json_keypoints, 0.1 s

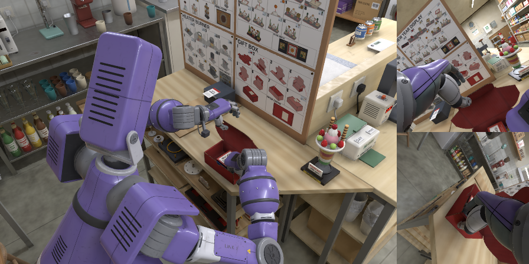R 506 -35 891, 35 0 -94, -7 100 -2, 0, tips 15 38 123, 23 53 125, 7 53 124, -10 43 55. L 541 45 1084, 52 -1 -86, -86 2 -52, 43, tips 15 -18 125, 21 -76 125, 4 -76 125, -12 -77 122. Base. Camera -83 -570 1800, 46 60 -66, 76 -65 -6
{"right": {"points": [464.5, -35.0, 1003.1, 506.8, -44.9, 890.8, 505.5, -24.9, 890.3], "thumb": [15.1, 38.0, 123.3], "index": [23.1, 53.5, 125.1], "middle": [7.3, 52.6, 123.9], "ring": [-10.4, 42.8, 55.4]}, "left": {"points": [479.1, 47.1, 1186.4, 514.3, 46.2, 1067.5, 568.2, 44.7, 1100.1], "thumb": [14.9, -18.0, 124.6], "index": [20.7, -76.4, 125.1], "middle": [4.4, -75.7, 125.4], "ring": [-12.1, -76.6, 121.6]}, "base": [0.0, 0.0, 0.000]}

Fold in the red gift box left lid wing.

{"right": {"points": [466.0, -35.2, 996.6, 507.6, -45.7, 884.1, 506.3, -25.7, 883.5], "thumb": [19.2, 74.0, 103.3], "index": [19.1, 34.6, 115.6], "middle": [4.3, 36.5, 114.8]}, "left": {"points": [499.8, 47.2, 1196.3, 520.1, 46.5, 1073.9, 577.9, 45.0, 1099.9], "thumb": [15.2, -18.5, 124.5], "index": [20.7, -77.0, 125.2], "middle": [4.5, -75.9, 125.4], "ring": [-12.1, -76.7, 121.6]}, "base": [0.1, 0.1, 0.000]}
